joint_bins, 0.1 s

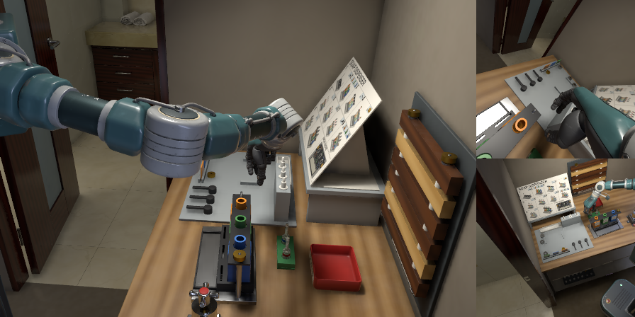R joints 79 47 -92 76 117 -57 -62, 595 -162 196, 0 0 -100, 20 98 0, 38, tips 15 20 124, 24 74 126, 6 74 125, -10 40 66, -22 39 60. Torso joints 857. Base. Camera 125 -987 750, 40 79 -47, 90 -44 2

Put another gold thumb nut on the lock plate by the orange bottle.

131 116 120 125 123 140 147 102 128 128 128 128 128 128 128 128 128 128 128 128 128 128 128 128 128 128 128
